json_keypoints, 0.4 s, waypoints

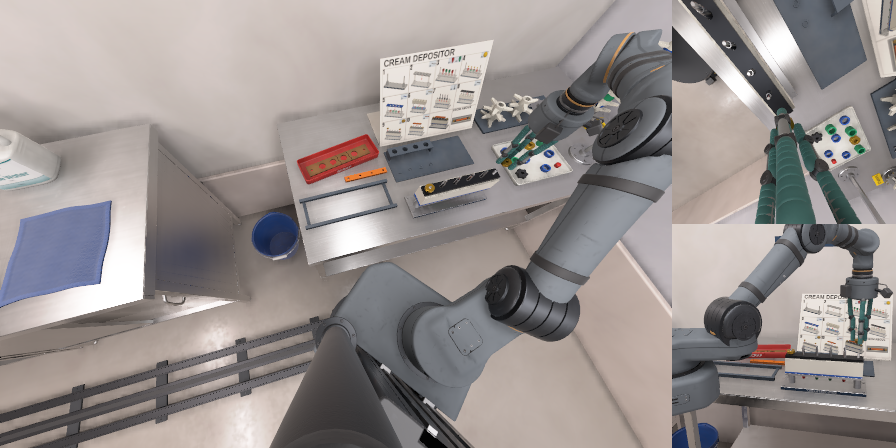R 646 25 195, 0 0 -100, 52 85 0, 28. Base. Camera -15 201 766, 29 21 -93, 59 -81 0
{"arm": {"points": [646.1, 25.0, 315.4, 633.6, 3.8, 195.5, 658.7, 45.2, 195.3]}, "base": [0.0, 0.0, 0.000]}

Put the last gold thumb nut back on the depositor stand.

{"arm": {"points": [646.2, 24.7, 291.5, 639.1, 7.8, 171.6, 653.6, 40.9, 171.5]}}
